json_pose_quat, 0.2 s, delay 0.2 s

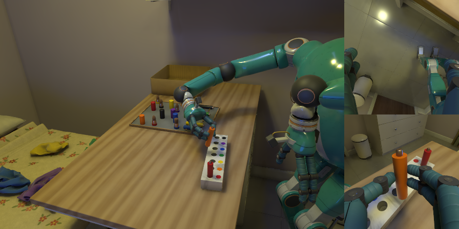R 524 44 902, -33 87 -37, 92 39 9, 14, tips 0 -17 145, 12 15 146, -12 14 146. L 375 378 956, 0 0 -100, 0 -100 0, 126, tips 0 75 145, 12 -74 147, -12 -74 147. Camera 706 899 1411, -5 -90 -44, -100 8 -4
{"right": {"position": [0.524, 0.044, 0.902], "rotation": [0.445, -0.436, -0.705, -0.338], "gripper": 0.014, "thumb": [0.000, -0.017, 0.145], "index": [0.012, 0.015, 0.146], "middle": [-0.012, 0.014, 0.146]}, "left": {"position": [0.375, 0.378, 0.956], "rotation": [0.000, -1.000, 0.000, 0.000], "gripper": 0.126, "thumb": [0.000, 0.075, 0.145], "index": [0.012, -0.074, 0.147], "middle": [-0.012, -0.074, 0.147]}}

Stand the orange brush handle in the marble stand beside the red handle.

{"right": {"position": [0.536, 0.133, 0.895], "rotation": [0.521, -0.455, -0.610, -0.386], "gripper": 0.000, "thumb": [0.000, -0.004, 0.140], "index": [0.012, 0.006, 0.143], "middle": [-0.012, 0.005, 0.142]}, "left": {"position": [0.375, 0.378, 0.955]}}
